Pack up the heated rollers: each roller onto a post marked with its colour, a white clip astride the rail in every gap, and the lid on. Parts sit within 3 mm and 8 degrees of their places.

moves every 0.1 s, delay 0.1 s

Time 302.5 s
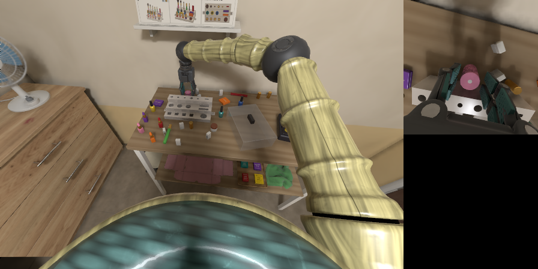C550 R480631442500600500598500481054e557545354

hold
hold
hold
hold
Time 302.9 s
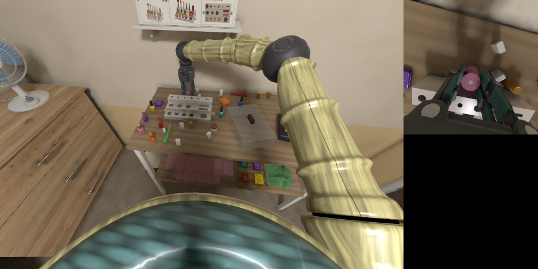C550 R480631442500600500598500481035e557545354

R500499499501500500500e504501500
R500491498504500500500e508491498
R500481495508500499500e512477494
R499473493512500498500
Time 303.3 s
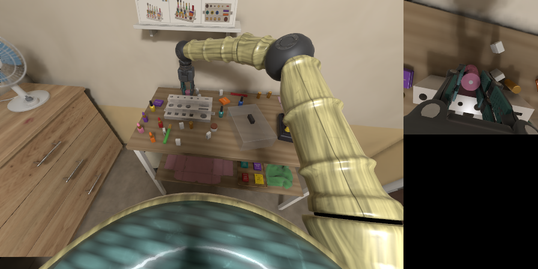C550 R480629442501600504598500481035e558544354

R500471491514499498500
R507464491510496499500
R516458491504494499500e523471487
R528461489500493499500e531478488
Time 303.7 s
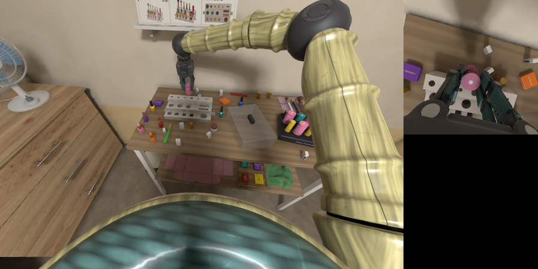C550 R482614438503598521599501485035e565528348

R537471486498492498500e538482487
R543480485496491498500e541488487
R544488484494491499500e541495489
R546496485492491499500e541502490
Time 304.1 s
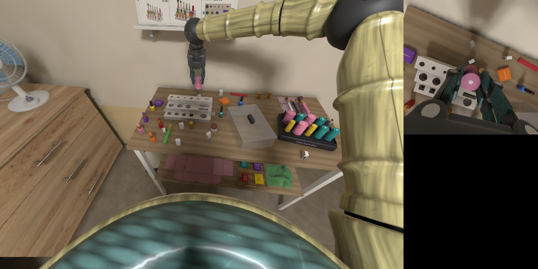C550 R498603432502598519600498497035e581519342

R547499486492490499500e539504490
R547500485493489499500e540505488
R546500484494489499500e539504487
R546501484494488499500e538505486
